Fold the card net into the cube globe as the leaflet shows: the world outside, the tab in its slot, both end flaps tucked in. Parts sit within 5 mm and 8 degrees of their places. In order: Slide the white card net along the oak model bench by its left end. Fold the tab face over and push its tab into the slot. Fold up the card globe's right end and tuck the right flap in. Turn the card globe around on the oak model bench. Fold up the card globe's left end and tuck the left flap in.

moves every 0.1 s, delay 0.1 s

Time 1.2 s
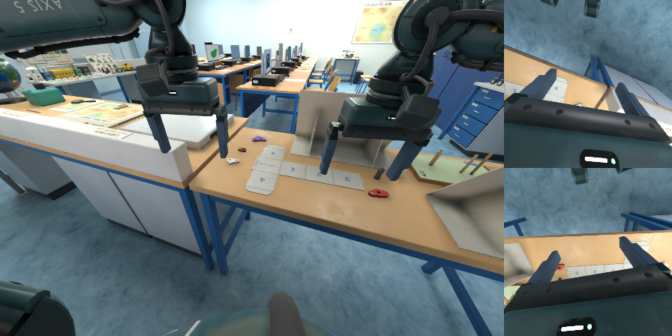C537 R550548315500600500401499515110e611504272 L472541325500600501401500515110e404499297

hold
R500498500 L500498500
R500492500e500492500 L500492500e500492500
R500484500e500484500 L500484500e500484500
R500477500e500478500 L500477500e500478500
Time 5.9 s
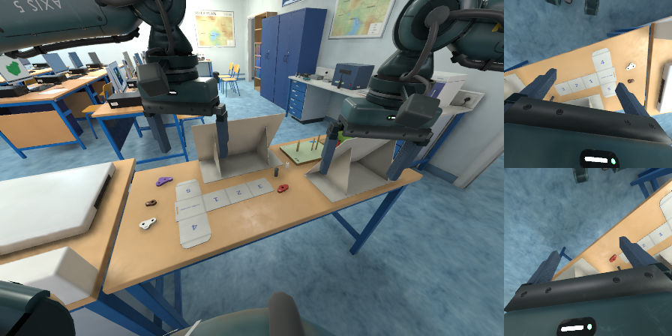C537 R550548315500600500401500515110e611504272 L472541325500600501401500515110e404499297

R495518511503524514460 L485522519508485502500
R492523514503532520460 L479529526510478502500
R491527517500538524460e521522486 L475535531511470501500
R491527517496541526460 L474537534512465500500
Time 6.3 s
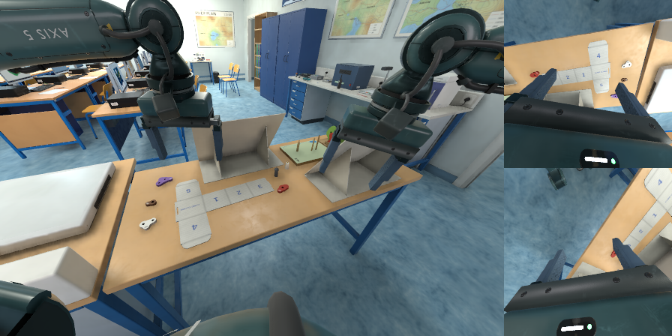C537 R548554319482598507412481544082e616510270 L466549332497599511400497495110e400502296

R491526516492541528467 L474538534512460498500e493510500
R492524515489540529500 L475537533511457496500
R493522514486539529500 L477536531509455494500
R493521513483538529500 L478535529508453493500
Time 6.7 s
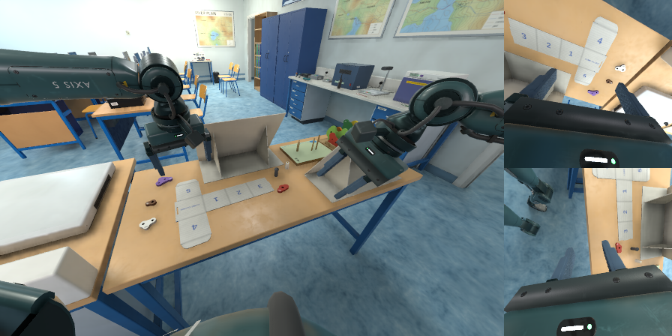C537 R544565326452586517463463585046e624520264 L456565346490597523418505443110e397507296

R493519512480536530500e510520489 L480532527507453492500e502511508
R494517511478535530500 L482530524506453491500e503509508
R495517510476533530500 L483528523505453490500
R496517510475532530500 L484527522504453490500
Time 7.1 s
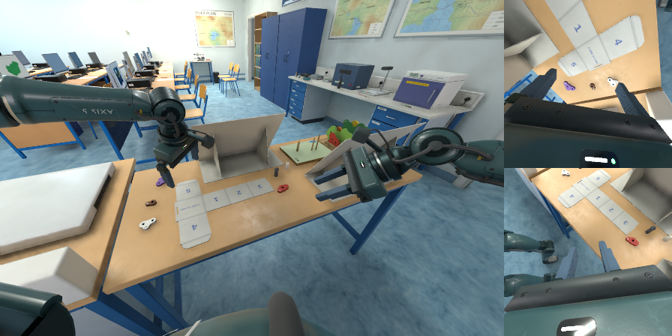C537 R542573331431567527524487596040e628529260 L447578357485596523472519406110e397512299

R497515510473531530500 L485526521503453490500e503518510
R497514508472530529500 L486525520503453490500e502520509
R498514507472529529500 L486524519502453490500
R499514507471529529500 L487523519502453490500
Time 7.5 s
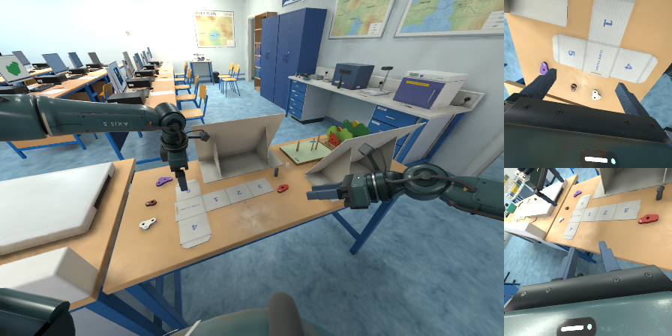C537 R540579335421547539558539572040e630537257 L441590366486597517540522411110e398519304

R500514507470528530500 L488521517501453490500
R501513506470527529500 L490519516499454489500
R502514505469526529500 L492517515498454489500
R502514504469525529500 L493517516497454490500
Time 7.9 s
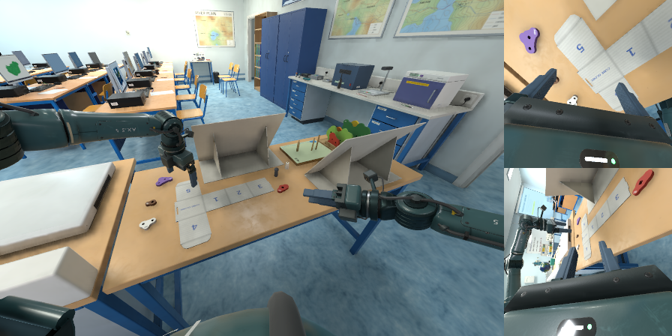C537 R540585338422533554550584521040e631544255 L436598373492599510589512457110e401526307

R502514503470524529500 L491520520497455494500
R502513502472522528500 L491522524496459497500
R503510501478516522500 L493518521497468498500
R502506500485510515500 L496512514499478499500
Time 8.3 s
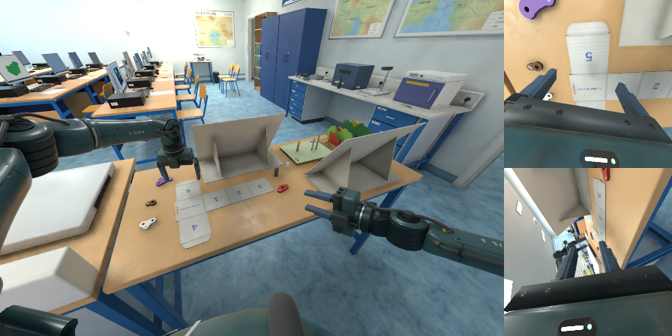C537 R541591339431528566509595469040e630553253 L432607381499600502598501518110e408533313

R501502500493506508500 L497505507500488500500
R500501500 L499502503500495500500
R500501500500500501500
R500500500500500500500
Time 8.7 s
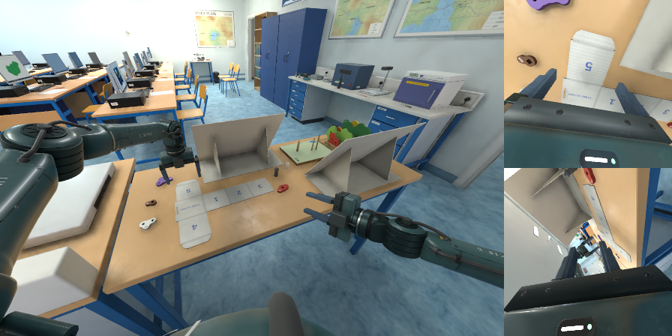C537 R542593339434528569492590456040e630557251 L431610385500600500592500540110e412536315

hold
hold
L499505501
L499512502500501500500
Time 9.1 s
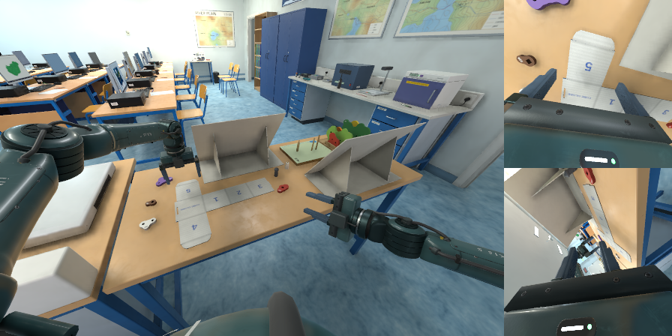C537 R542593339434528569492590456040e630557251 L431610385500600500592500540110e412536315

L499522504
L499529505
L498530504501501500500
L498527503
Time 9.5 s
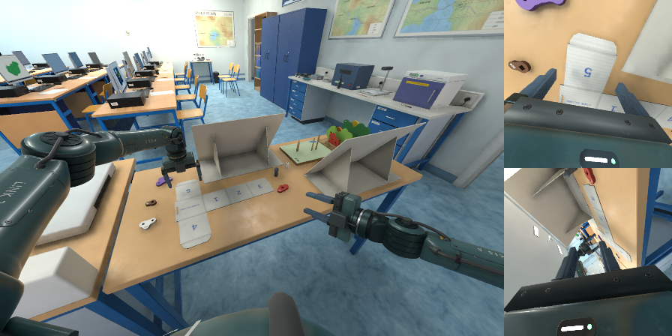C537 R542593339434528570492590456040e630557251 L431618387500600500592500539110e415542317

L499520502
L500515501
L500509500
L500506500
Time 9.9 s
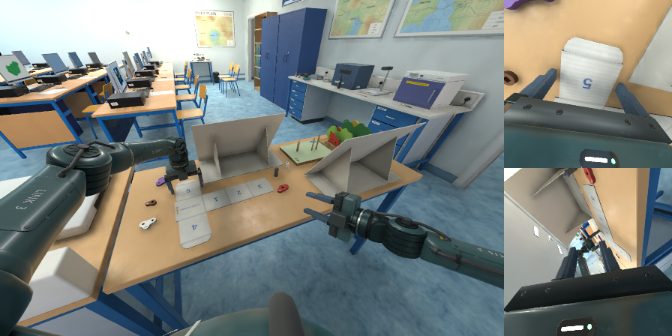C537 R542593339434528569492590456040e630557251 L430627388500600500593500538110e418548318

hold
hold
L500505500499500500494
hold
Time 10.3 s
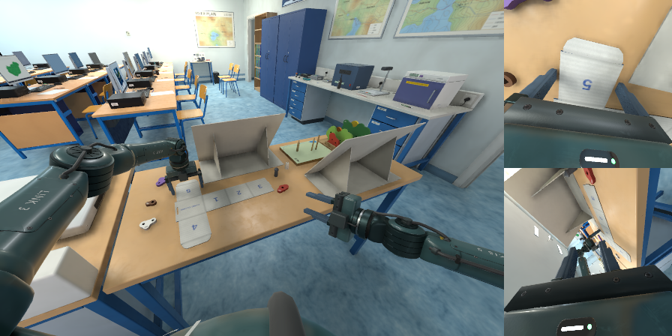C537 R542593339434528570492590456040e630557251 L430628388500600501593500538110e419548318

hold
L500505500500500500494
hold
L500505500500500500494
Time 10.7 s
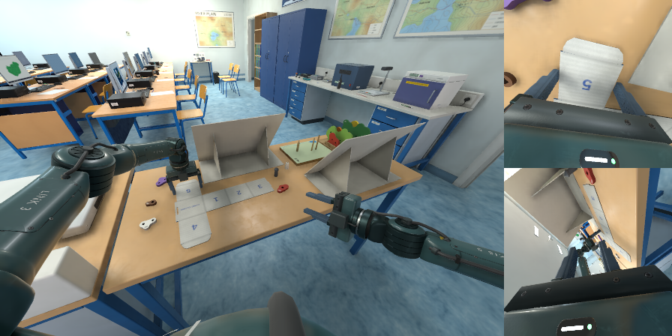C537 R542593339434528570492590456040e630557251 L430628388500600500592500538100e419548318

hold
L500505499500500500494
hold
hold
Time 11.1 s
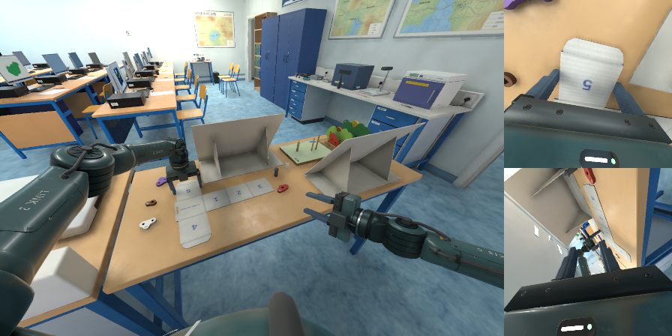C537 R542593339434528569492590456040e630557251 L430627388500600501592500538099e419548318

hold
L500500500
L500495499
L502486497e493485499
L505479493500501500500
L512479487499503500500
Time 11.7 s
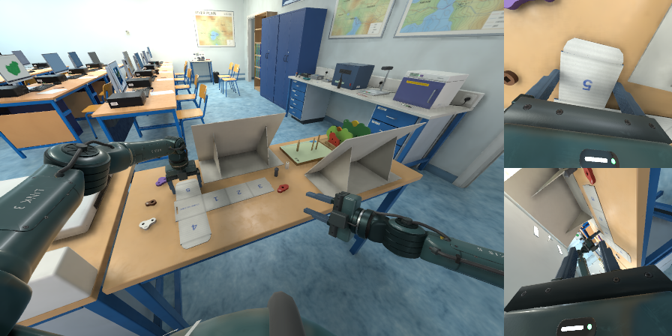C537 R542592339434528569492590456040e630557251 L431625387500600501592500538099e417545317

R500501500499500501500 L519483481499505500500
R500502500495503505500 L527489475499506500500
R501504500491507510500 L533494471500507499500
R503507499484512518500 L539498471500508499500
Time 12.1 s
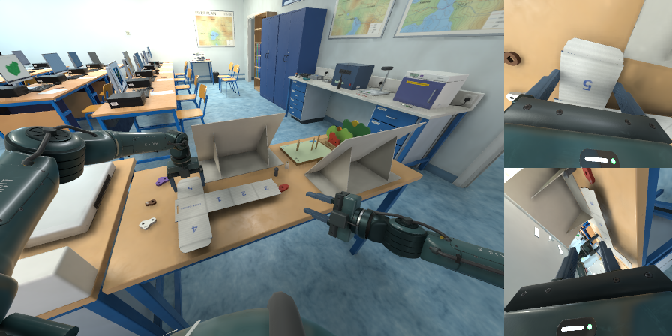C537 R542593339434528570489588454040e630557251 L438618380500600500595500532099e412537315

R505511498477516526500 L543499474499509500500
R506513497473518532500 L546500479499510500500
R507513496472519535500 L547500484499510500500
R508513495471520537500 L549500490500509499500
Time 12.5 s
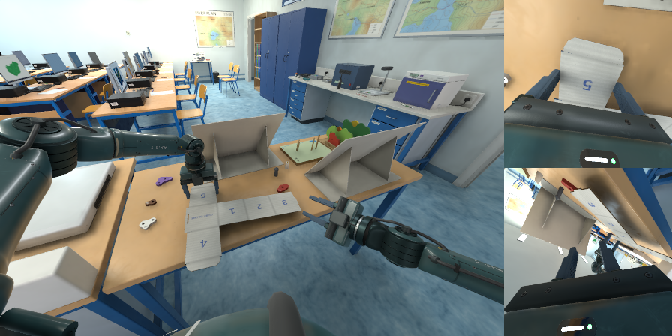C537 R544597338439528574451561438040e629565246 L455617370500600500598500520099e412533315

R508513495472521537500 L549500496500509499500
R509514494473522537500 L549500503500509499500e538501512
R510514493475523538500 L548501508500509500500e544505512
R512514492477525538500 L545504511500508500500
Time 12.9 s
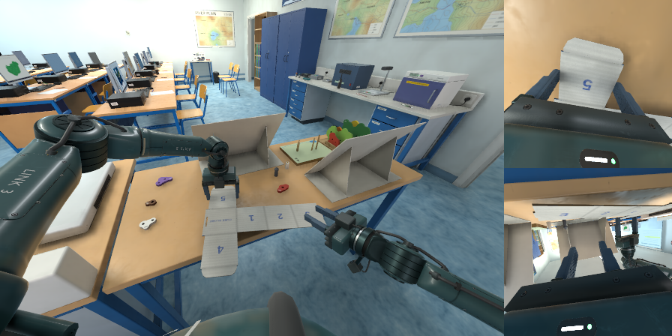C537 R547602336447529580416499445040e626577237 L475618367500600500600500507099e425534320

R513515491478527537500 L538510510500507500500
R514514490480529537500 L529515510501505499500
R515513488482530537500 L520519507501503499500
R518512486485532537500 L511519504
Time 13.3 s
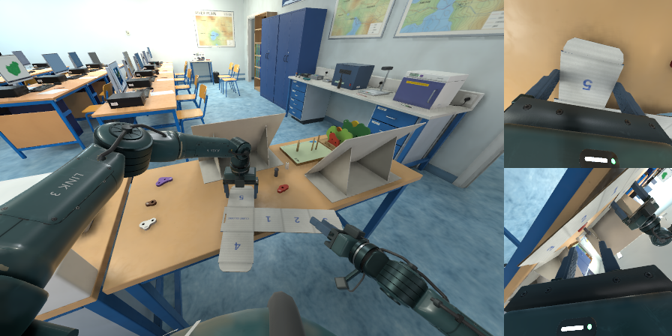C537 R552608333463531588420441487040e615593222 L491621372500600500600500497099e441540322

R519511485489533537500 L504517502500501500500
R518510484493532536500e426529458 L500511501
R517509484495530534500e426520465 L500506500
R514507488498524526500 L500504500
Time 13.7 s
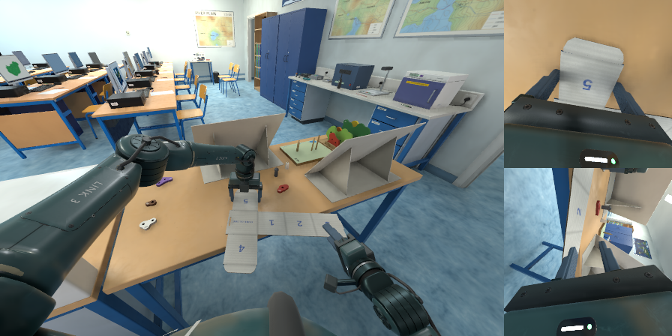C537 R560613326488533594466410527040e589607204 L494628373500600500600500495099e446545323

R510505492499516517500 L500505500
R505503496500509509500
hold
R500500501500501501500
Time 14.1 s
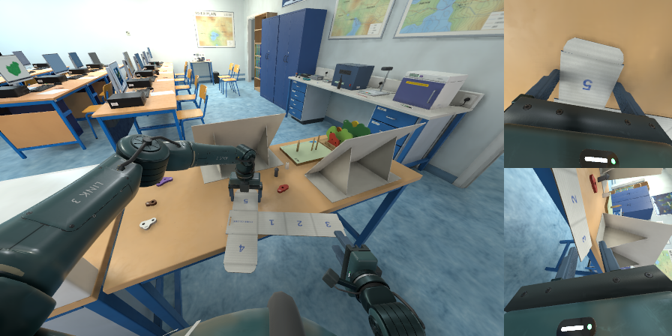C537 R565615322503534594500406534040e569610197 L494628373500600500600500495099e446545323

hold
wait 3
R500501502
hold
hold
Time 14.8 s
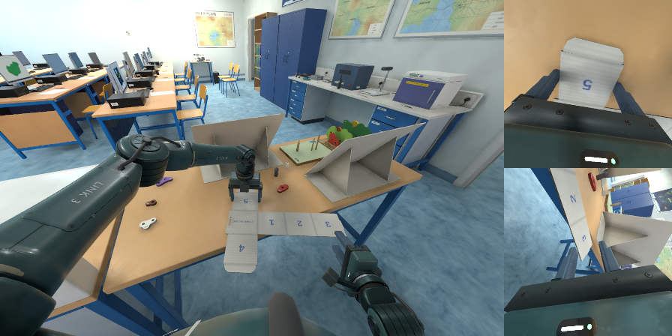C537 R565615322503534594501406534040e568610197 L494627373500600500600500495099e446545323

hold
R500503502503500500483
R501508504506500500500
R503515506511500499500
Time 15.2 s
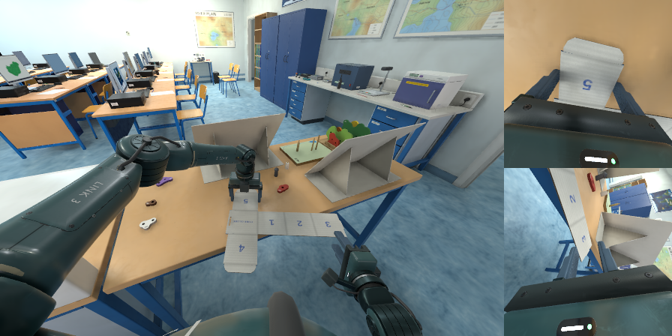C537 R565616323503531595501405531032e568610197 L494627373500600500600500495099e446545323

R504519509515500499500
R503521510517500499500
R503520512517500500500
R502516515513500500500
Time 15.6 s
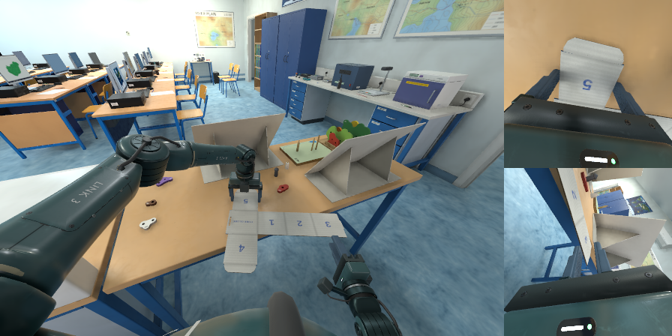C537 R566624326503511599500401511023e563611197 L494627373500600500600500495099e446545323

R502510518508500500500
R501505520
R501503519501500500500
R500501515
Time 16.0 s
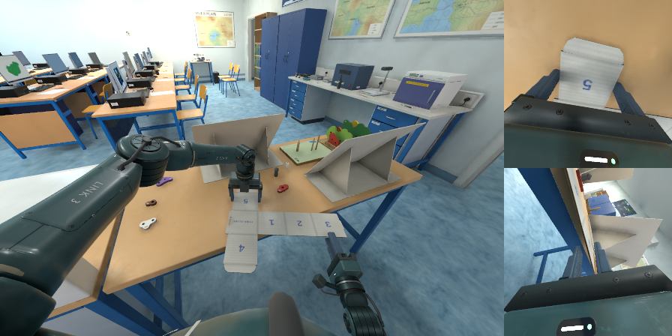C537 R567627334503500600500400500023e561614204 L494627373500600500600500495099e446545323

R500501510
R500501505
hold
hold
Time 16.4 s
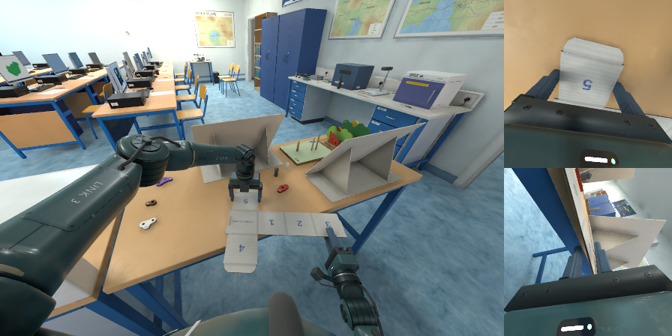C537 R567628337503500600500400500023e561615208 L494627373500600500600500495099e446545323

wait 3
R501501500
hold
hold
R500501501
hold
R500501501500500500477
hold
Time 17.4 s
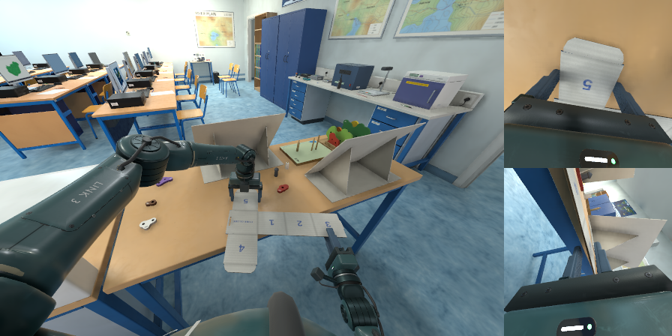C537 R567628337503500600500400500023e561615208 L494627373500600500600500495099e446545323

hold
hold
hold
hold
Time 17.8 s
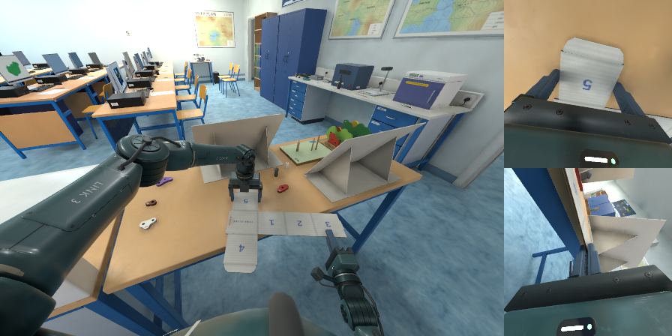C537 R567628337503500600500400500002e561615208 L494627373500600500600500495099e446545323

R500500500499500499500
R499492501499500492500
R499482501499500484500
R497474501500500479500
R496472501500500477500
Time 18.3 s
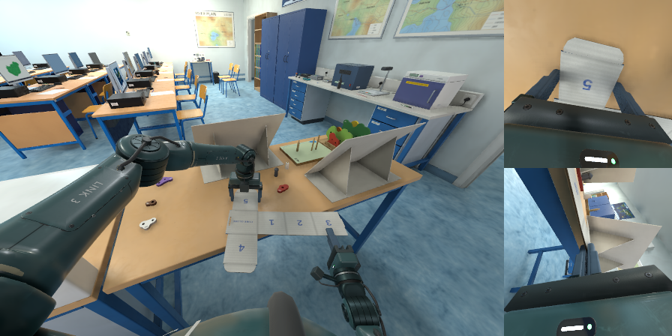C537 R567624337503500600489401501002e561615208 L494627373500600500600500495099e446545323

R494471501499500475500
R491469501499500474500
R488468501499500472500
R486468502499500471500e513500505
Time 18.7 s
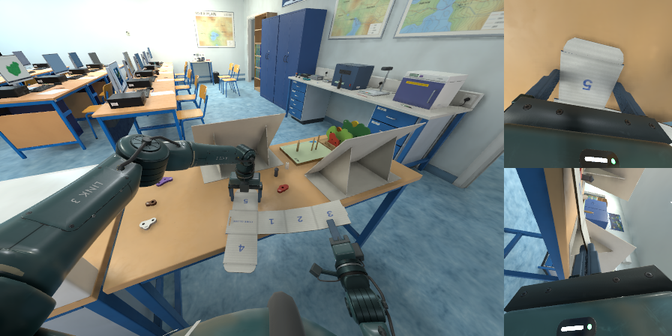C537 R565612337504500600455410502002e562614207 L494627373500600500600500495099e446545323

R483467502499499469500e517500509
R479467502499499468500e518501513
R475468502499499466500e517502518
R472469502499499464500e519502523
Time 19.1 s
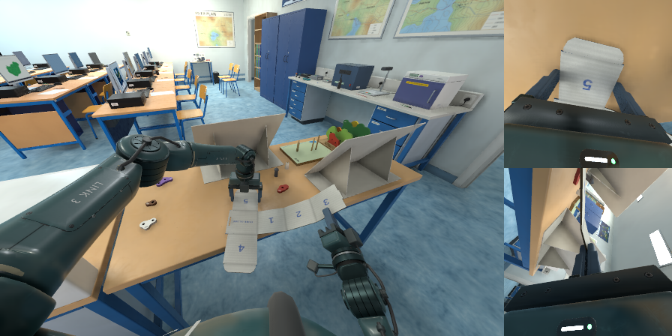C537 R558598337504501600422438503002e568615210 L494628373500600500600500495099e446545323

R469472502499499463500e516502528
R466474502499499462500e512502532
R464478502499499462500e507501534
R463482502499499461500
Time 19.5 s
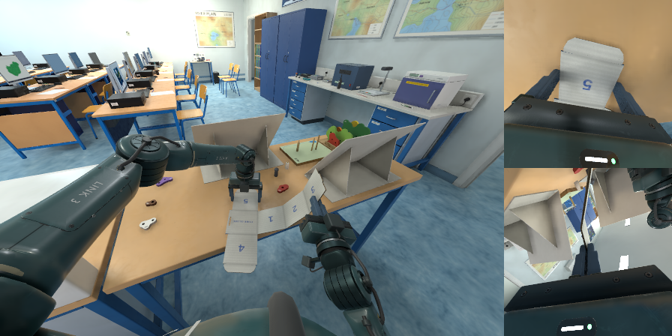C537 R545586338504500600401485504002e573616221 L494627373500600500600500495099e446545323

R462487502499499460500
R461490502499499459500
R461494502499498459500
R461498502499498459500
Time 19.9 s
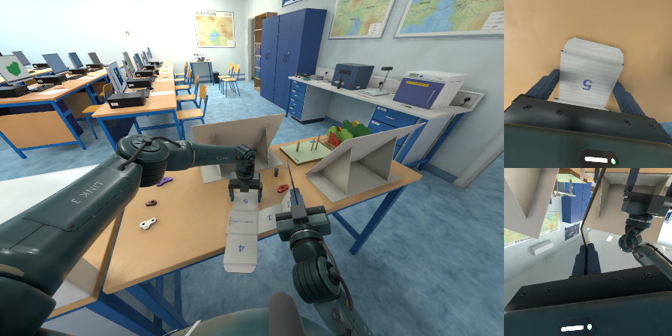C537 R529580338505501600409541504002e571616235 L494628373500600500600500495099e446545323

R462503502499498459500e493496529
R463506502499498458500
R466509501499498458500
R467511501499498459500
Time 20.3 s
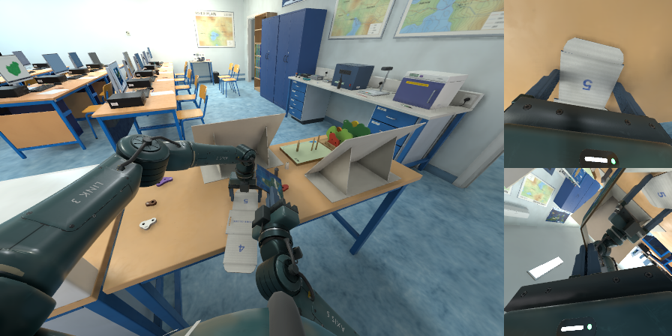C537 R514580339505500600447585502002e566615247 L495628373500600500600500495099e446545323

R469514501499498460500
R471516501498497460500
R473518501498498461500e495494517
R475519500498498462500e495494516
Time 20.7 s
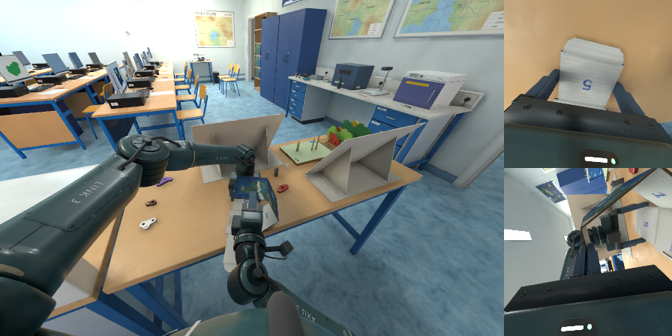C537 R501586339505500600502600500002e561613255 L495627373500600500600500495099e446545323

R479520500498498463500e495495513
R481520500498498464500e495495511
R484521500498498465500
R486521500497499467500
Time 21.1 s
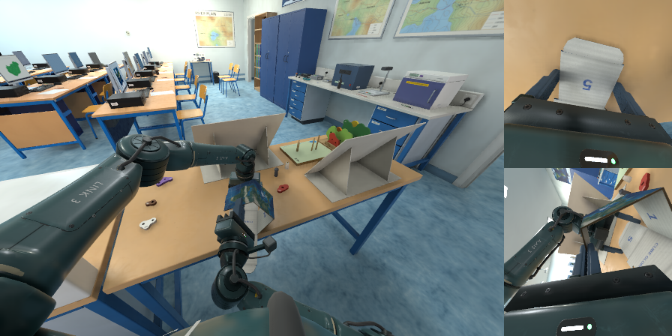C537 R492593340505499600552585498002e558610261 L495627373500600500600500495099e446545323

R488520500497499469500
R490518499498499470500
R491517499498499471500
R492516499498499472500
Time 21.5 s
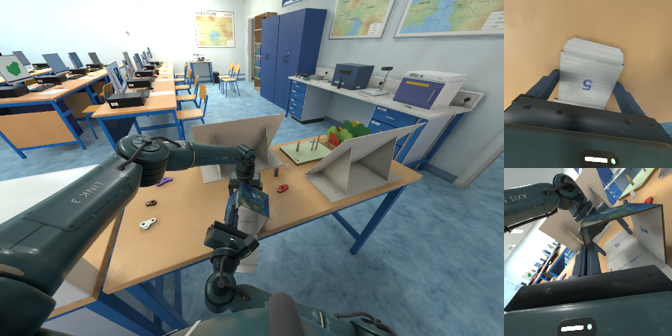C537 R487601340505499600585553497002e556609264 L495628373500600500600500495099e446545323

R493515499498499474500
R495514499498499476500
R495513499498499479500
R496511499498499482500e499497505
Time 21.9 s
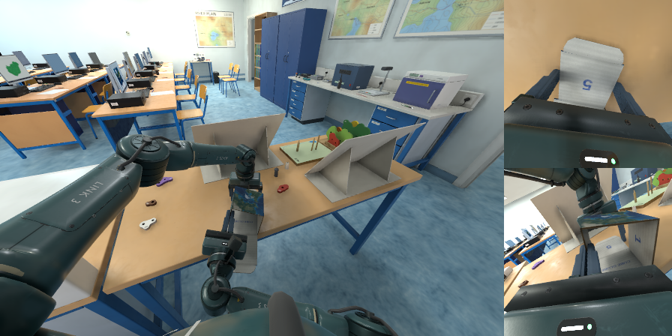C537 R484607340504499600598518496002e554608266 L495628373500600500600500495099e446545323

R497508499499499489500
R498505498499499495500
hold
hold
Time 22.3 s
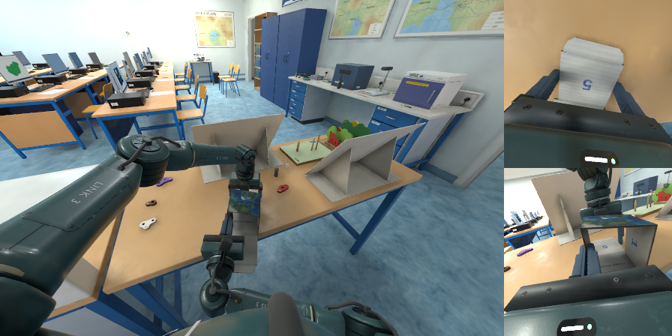C537 R483610340504499600600500496002e554607267 L495628373500600500600500495099e446545323

hold
R499504499
R499508499499500500500
R499511498
R499511498499499499500
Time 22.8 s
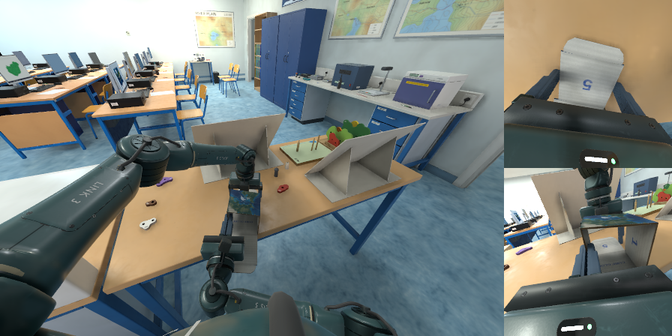C537 R483611340504499600600499496002e553607267 L495628373500600500600500495099e446545323

R498509498499499500500
R498507498
R496506499
R495506499
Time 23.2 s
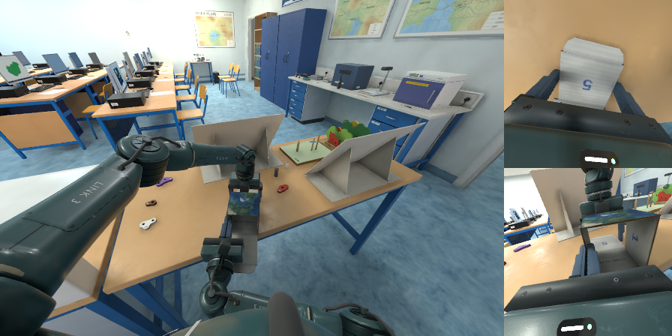C537 R483613340504499600600497496002e552607267 L494628373500600500600500495099e446545323

R494506499
R494506499
R494506499
R495507499
